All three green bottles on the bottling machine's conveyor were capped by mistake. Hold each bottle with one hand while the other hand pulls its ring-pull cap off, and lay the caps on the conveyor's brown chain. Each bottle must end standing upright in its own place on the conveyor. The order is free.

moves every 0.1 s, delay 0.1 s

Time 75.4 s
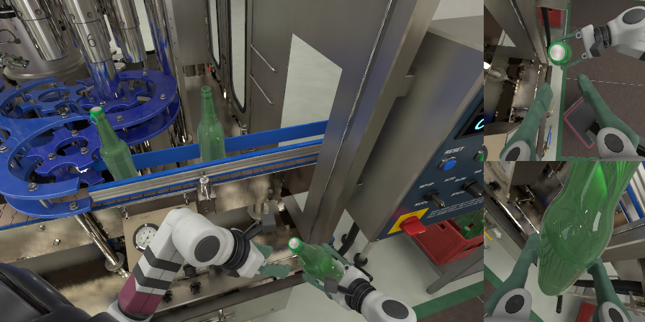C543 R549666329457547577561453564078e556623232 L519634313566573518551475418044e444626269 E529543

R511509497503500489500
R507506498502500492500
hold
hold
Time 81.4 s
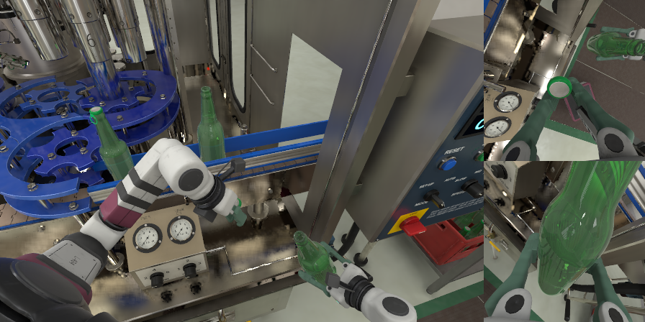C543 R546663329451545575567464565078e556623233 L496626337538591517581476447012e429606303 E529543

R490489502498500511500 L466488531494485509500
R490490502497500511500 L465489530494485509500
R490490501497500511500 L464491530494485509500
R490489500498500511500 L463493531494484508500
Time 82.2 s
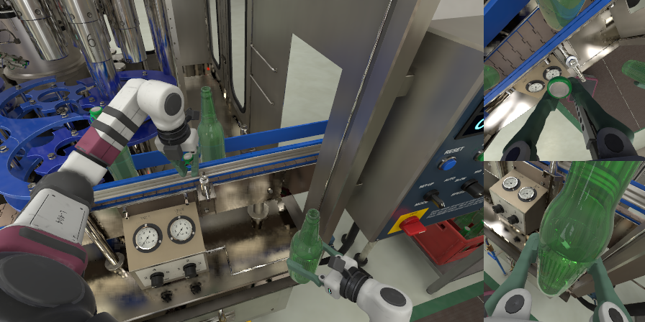C543 R538655331438532572574493567078e555621236 L467617364509599508599491491012e425584318 E529543

R497496499499500504500 L462501529497484509500
L464502525497486509500
L470504519499489508500
L478508513500491506500
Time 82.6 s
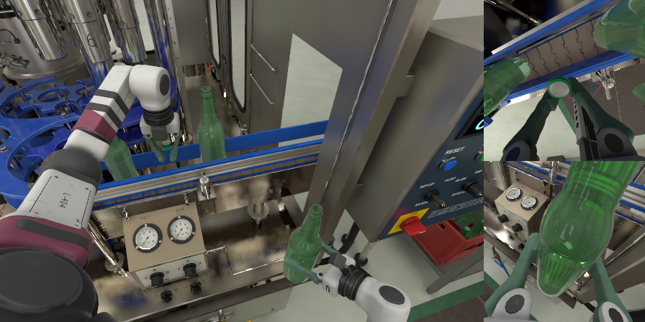C543 R536653331435529571574501567078e555621237 L448618379494600500598506517012e430576324 E529543

L486521507500495505500
R500499499 L492534504500498503500
L496542502
L499543500
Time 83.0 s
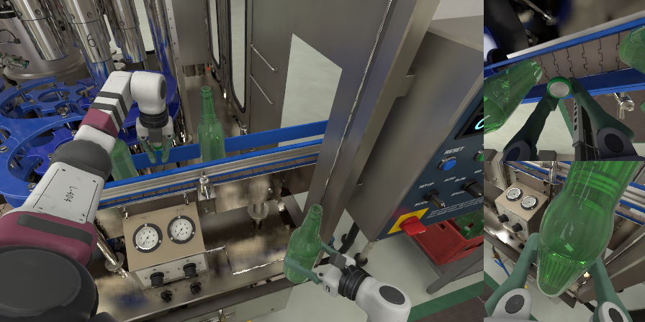C543 R536653331435529571574501567078e555621237 L441626383488599498596512527012e434576326 E529543

L500538499
L500530499
L500523499
L500517499501500500520
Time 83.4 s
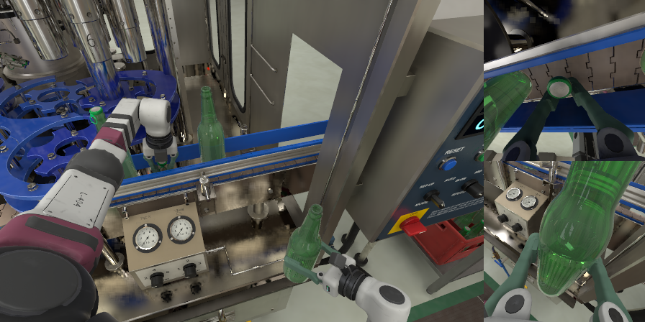C543 R536653331435529571574500567078e555621237 L441642384488599498596513527012e438580325 E529543

L500510499
hold
hold
hold
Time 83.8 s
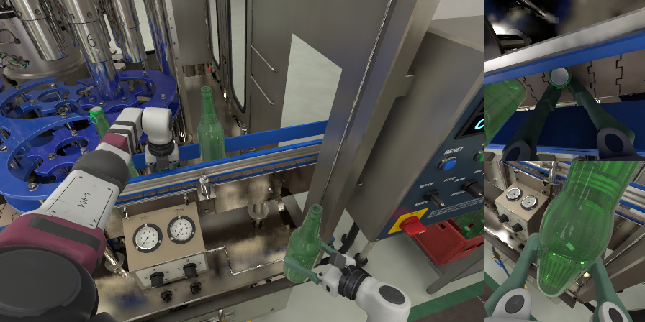C543 R536653331435529571574500567078e555621237 L441646384487599499596513527018e439581326 E529543

hold
L503503500
L504503500
hold
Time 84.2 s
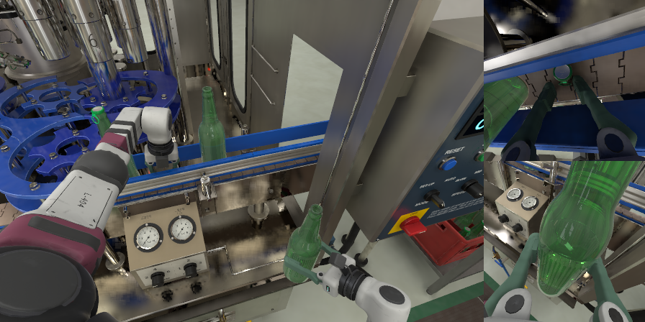C543 R536653331436529571574500567078e555621238 L441646384487599499596512527031e439581326 E529543

L503503500
hold
L502501500
L501492500
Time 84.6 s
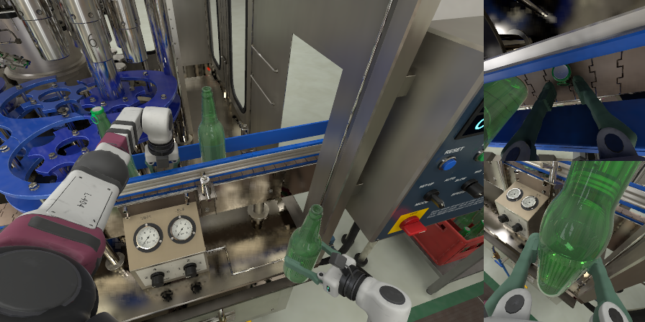C543 R536653331436529571574500567078e555621238 L441646384487599499596512527031e440581326 E529543

L500480500
L500466499
L499456498
L498453497
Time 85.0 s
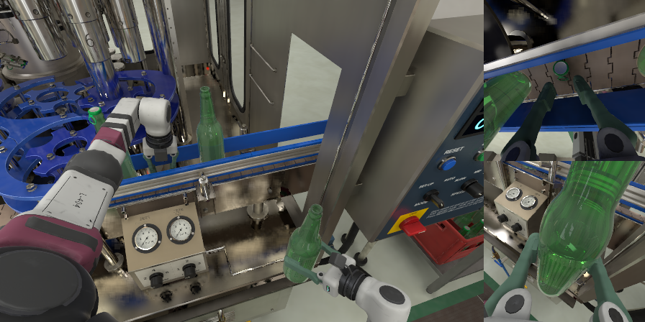C543 R536653331435529571574501567078e554621237 L441640383487599499596512527032e436579325 E529543

L501456496500501500500
L507468494501504499500
L515482491502507497500
L524491486503511496500
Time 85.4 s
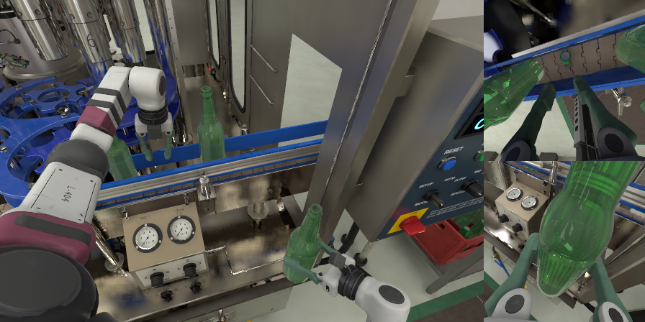C543 R536653331435529571574500568078e555621237 L443619383488599501596512524032e432575325 E529543

L531495481504514496500
L534496477505516495500
L535496475506517495500
L535497475506517494500
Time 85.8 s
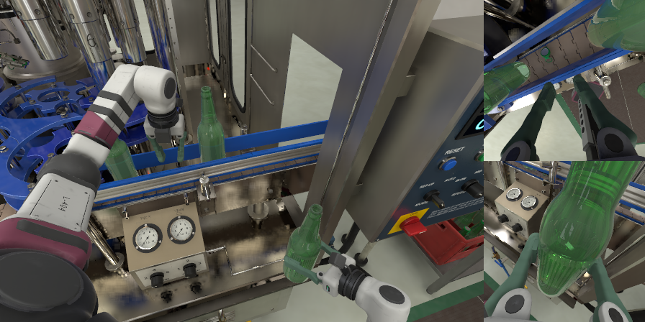C543 R536653331435529571574501567078e555621237 L453616377493599508599506508032e428580321 E529543

L536497475507517494500
L536497476507516494500
L537497477507516494520
L537498478507517494500
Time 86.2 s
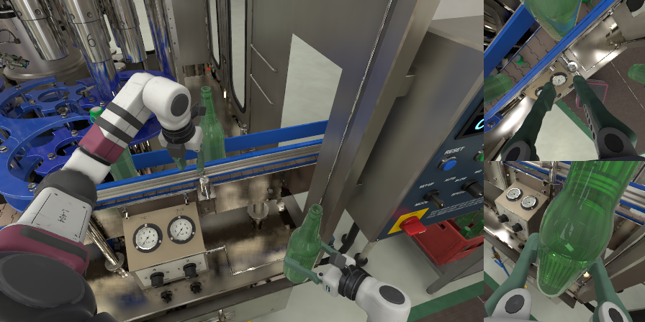C543 R536653331435529571574500567078e555621237 L470614365506598520598498480032e426586318 E529543

L537497478508517493500
L537496478508516493500
L536496477508515493500
L535496477508515493500
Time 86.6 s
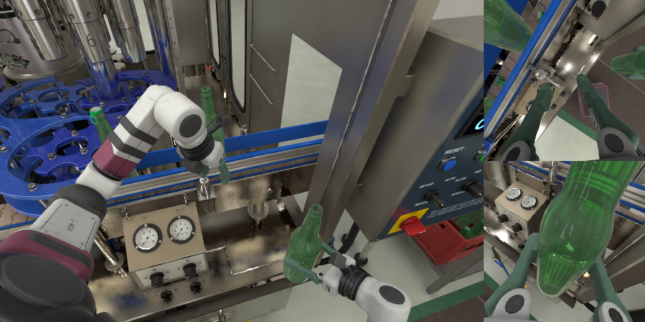C543 R536653331435529571574500567078e555621237 L487612356520594529590494456047e430592316 E529543

L535496477508516493500
L534495476508516493500
L534494476508515493500
L533494475508515492500
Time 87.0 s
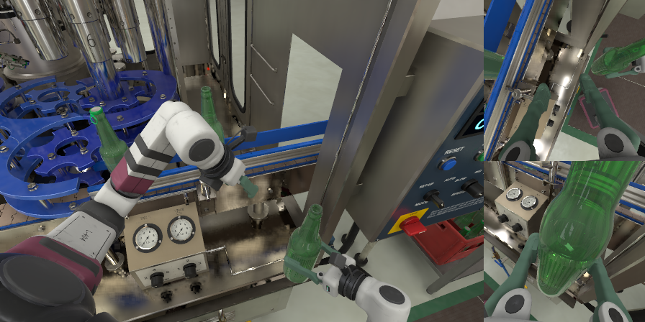C543 R536653331435529571574500567078e555621237 L502610346537587534576493435052e437600313 E529543

L532493475508515492500
L531492474508515492500
L531492474509515492500
L529492475508514492500
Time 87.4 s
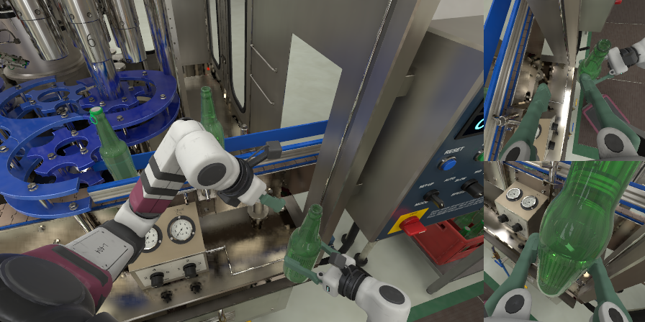C543 R536653331435529571574500567078e555621237 L517607335554577534558494419052e446608308 E529543

L526492477507513493500
L519494481506510494500
L512496486504506496500
L506498493502503498500
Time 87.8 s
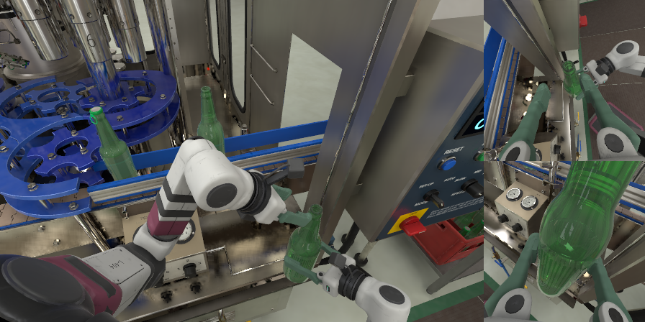C543 R536653331435529571574501567078e554621237 L528603326567567530542499409052e455615301 E529543

hold
hold
L499501499
L500502499
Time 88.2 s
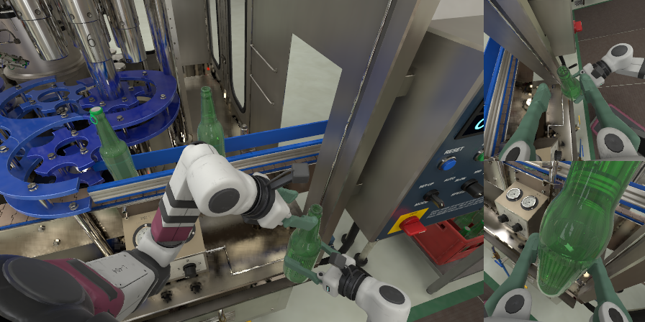C543 R536653331435529571574500567078e555621237 L530603324569566530539500408052e457616299 E529543

L505506501
L511511503
L517516505
L520519507501500500500
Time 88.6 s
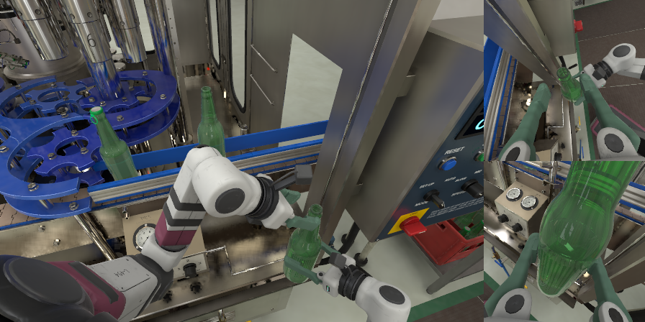C543 R536653331435529571574500567078e555621237 L532605325569566530540500408052e459617296 E529543

L517516506
L511512503501500499500
L505506501
hold
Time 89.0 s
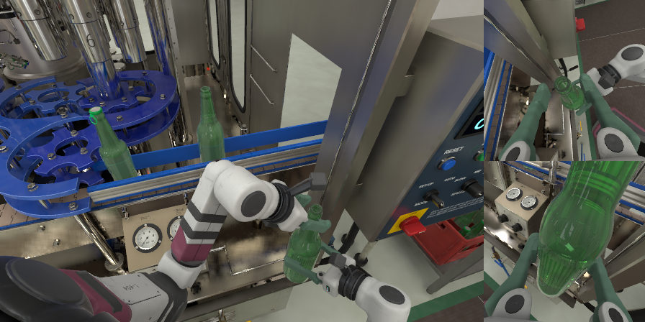C543 R536653331435529571574501567078e554621237 L539612328570565530539500408052e465620289 E529543

L499500499
L499501499500500500460
L500501499500500500460
L500500498500500500460
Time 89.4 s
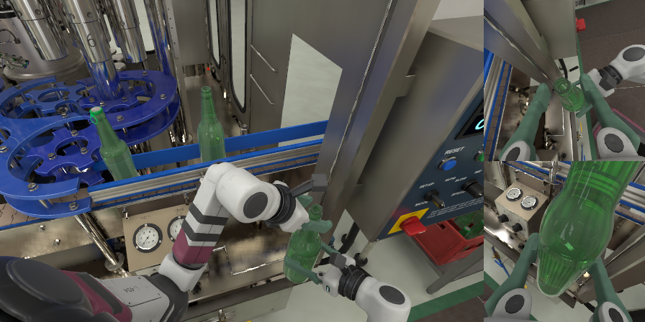C543 R536653331435529571574500567078e555621237 L540612329570565530539500408052e466621289 E529543

hold
L499500499501500500460
L499500499501500500462
L500501498500500500500
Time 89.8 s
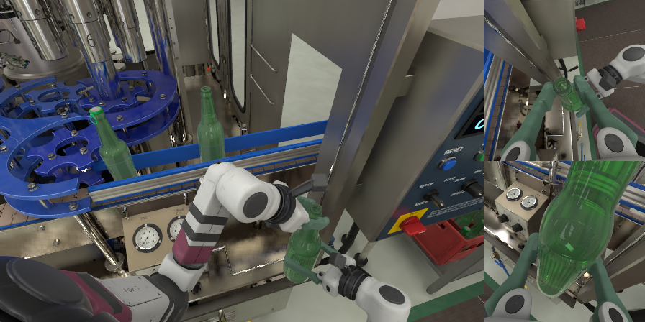C543 R536653331435529571574500567078e555621237 L540612329570565530539501408029e466621289 E529543

L500501498
hold
hold
hold
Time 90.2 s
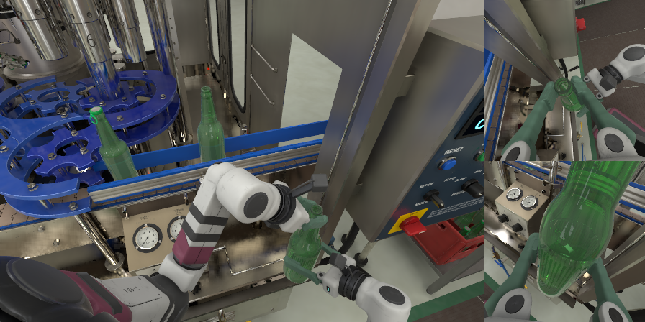C543 R536653331435529571574500567078e555621237 L540612329570565531539501408024e466621289 E529543

hold
R500501499
hold
R500500499
hold
R500501499
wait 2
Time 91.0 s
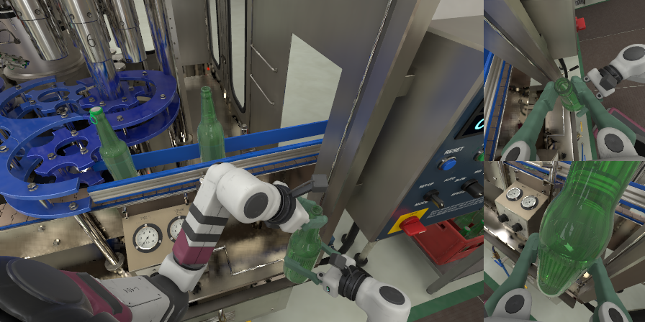C543 R536653331435529571574500567078e555621237 L540613329570565530539501408024e466621288 E529543

hold
hold
R499500499500500500522
hold
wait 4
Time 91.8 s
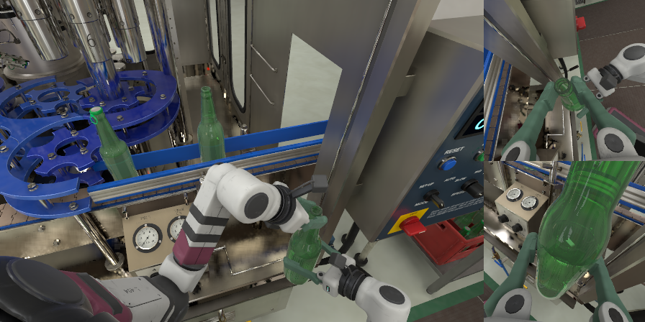C543 R536653331435529571574500568090e555621237 L540613329569565530539501408024e466621288 E529543

hold
hold
L497498501
R500501499 L494497504
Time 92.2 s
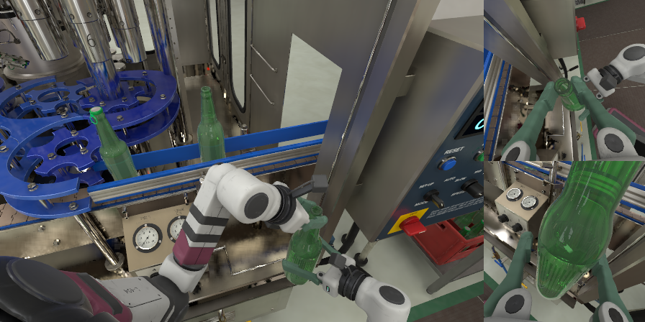C543 R536653331435529571574500567100e555621237 L540613329569565530539501408024e466621288 E529543

L489498510
L484498515
L479498521
L475498525
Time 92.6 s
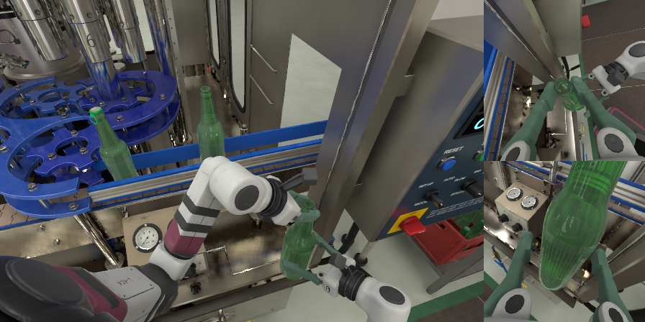C543 R536653331435529571574500567100e555621237 L536613333570565530539500408024e459618294 E529543

L475493525501498500500
L480486521501496500500
L485478517501494500500
L488470514500492500500
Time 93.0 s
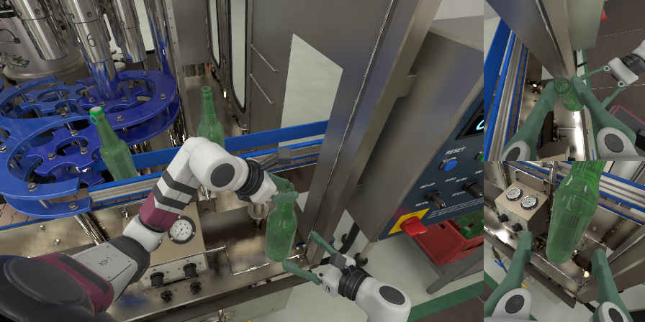C543 R536653331435529571574500567100e555621237 L526610344569565532541500409024e447611304 E529543

L488462515501490500500
L485457518501487499500
L481454520501485499500
L478453520501485500500
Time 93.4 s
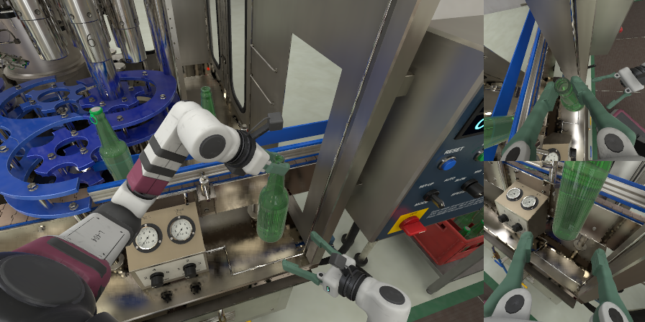C543 R536653331435529571574500567100e555621237 L521597351564565540552500415024e442599315 E529543

L476452519501484500500
L474452517501483500500
L472454515502482500500
L468456515502481499500
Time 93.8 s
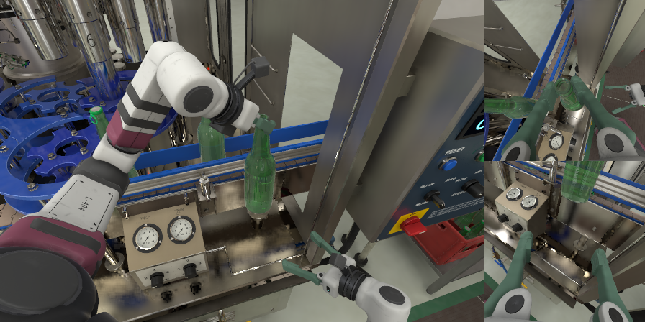C543 R536653331435529571574500567100e555621237 L512577360554565553571500429024e439580325 E529543

L465461514501481499500
L461466512501481500500
L459474510501481500500
L457481508501481500500
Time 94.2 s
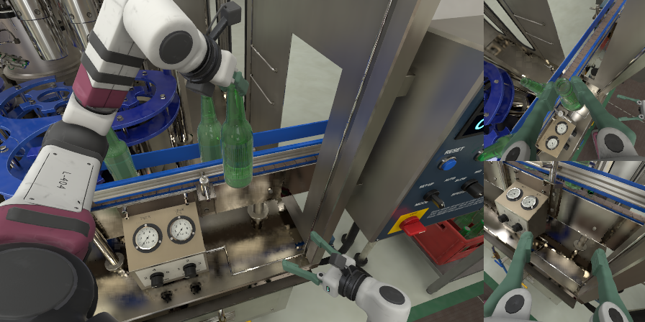C543 R536653331435529571574500568100e555621237 L495558368534565568589500455024e433564328 E529543

L458489506501482500500
L459495504501482500500
L464499503501484500500
L469500502501487500500
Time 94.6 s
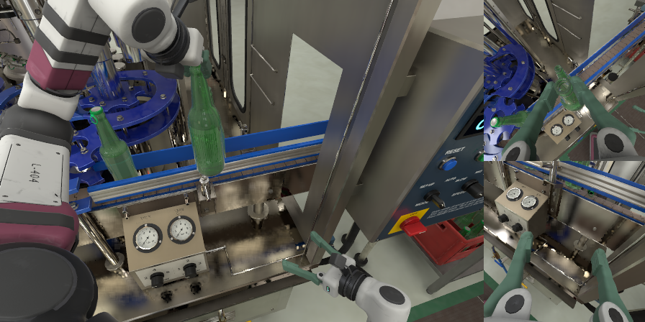C543 R536653331435529571574500568100e555621237 L477553372514564575598499482024e424557325 E529543

L474501505500489500500
L478501511500491500500
L481500519501494501500
L485499526501497501500
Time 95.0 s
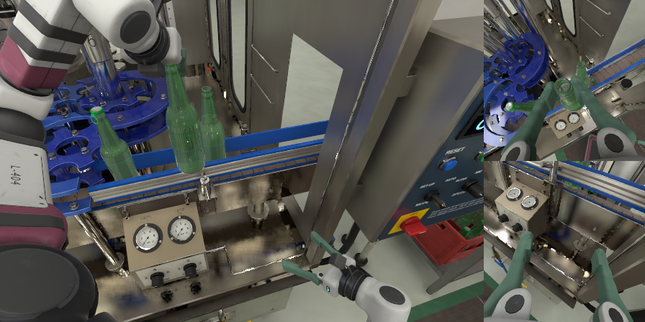C543 R536653331435529571574500567100e555621237 L465554377501565576600499499024e418554321 E529543

L489499528501498500500
L492498525
L495500517
L498504508
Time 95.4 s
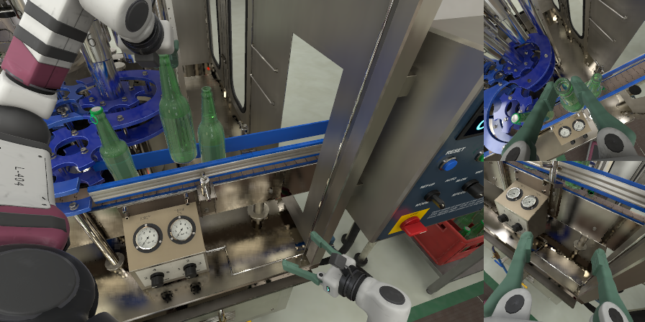C543 R536653331435529571574500567100e555621237 L459555389498565576600500503024e419556321 E529543

L500510502
L501516498
L501521496
L501523496
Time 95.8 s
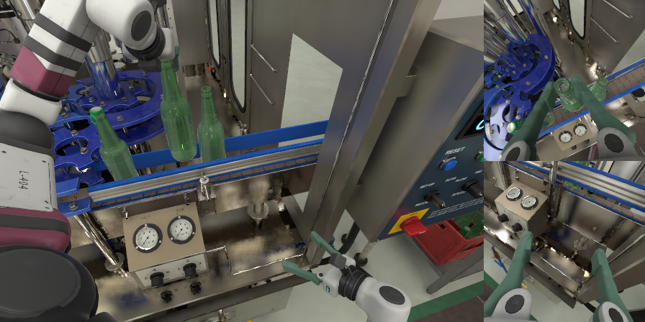C543 R536653331435529571574500567100e555621237 L458561393498564577600500503024e418559321 E529543

L501524497
L501525497
L500523497
L500517496
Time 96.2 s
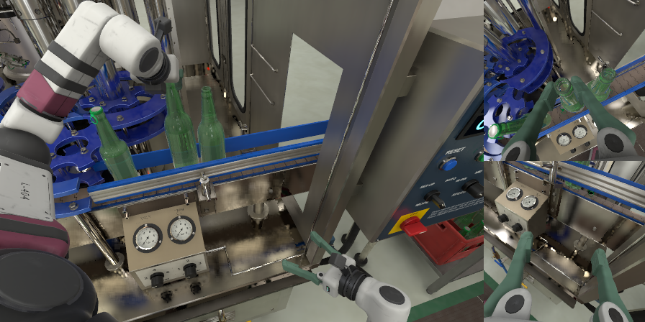C543 R536653331435529571574500568100e555621237 L458572393498564577600500503024e416565318 E529543

L501509496
hold
hold
hold
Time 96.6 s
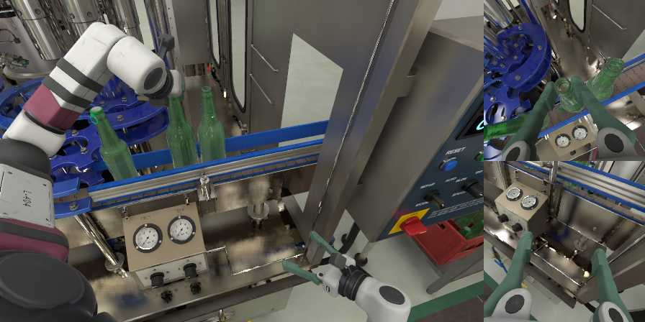C543 R536653331435529571574500567100e555621237 L458578393498564576600500503024e415568317 E529543

hold
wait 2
R501501498 L501496496
hold
hold
